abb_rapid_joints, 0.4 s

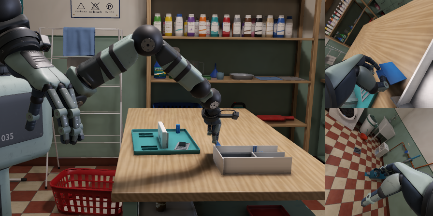R joints 156 37 53 99 67 -20 -31, 510 -223 283, 0 0 -100, 100 0 0, 81, tips 13 -10 103, 18 89 104, 3 90 105, -11 90 102. L joints 131 19 -37 90 22 -27 61, 391 617 47, 1 1 -100, 34 -94 -1, 12, tips 14 -22 91, 15 -56 91, 5 -38 54, -8 -35 48. Torso joints 632. Base. Camera 936 -590 419, -53 83 -19, 84 54 1
T_ROB_R: MoveAbsJ [156.0,36.6,52.5,99.4,67.4,-19.5,-30.9], vmax, fine, tool0;
T_ROB_R: g_MoveTo 80.6;
T_ROB_R: Set_thumb [12.5,-10.4,103.3];
T_ROB_R: Set_index [17.7,89.0,104.3];
T_ROB_R: Set_middle [3.3,89.6,105.3];
T_ROB_R: Set_ring [-10.5,89.9,102.2];
T_ROB_L: MoveAbsJ [131.4,19.1,-36.9,89.7,21.5,-26.8,61.5], vmax, fine, tool0;
T_ROB_L: g_MoveTo 12.3;
T_ROB_L: Set_thumb [14.1,-21.7,90.7];
T_ROB_L: Set_index [14.9,-55.8,91.5];
T_ROB_L: Set_middle [5.4,-37.5,54.3];
T_ROB_L: Set_ring [-8.0,-35.2,48.4];
Set_torso [632.1];
Set_base [0.0,0.0,0.0];

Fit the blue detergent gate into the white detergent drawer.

T_ROB_L: MoveAbsJ [131.9,18.8,-37.2,89.7,21.6,-27.3,61.1], vmax, fine, tool0;
T_ROB_L: g_MoveTo 0.0;
T_ROB_L: Set_thumb [14.9,-24.5,89.3];
T_ROB_L: Set_index [15.4,-51.7,90.0];
T_ROB_L: Set_middle [5.5,-37.5,54.2];
T_ROB_L: Set_ring [-9.0,-34.2,49.4];
Set_base [0.0,0.1,0.0];
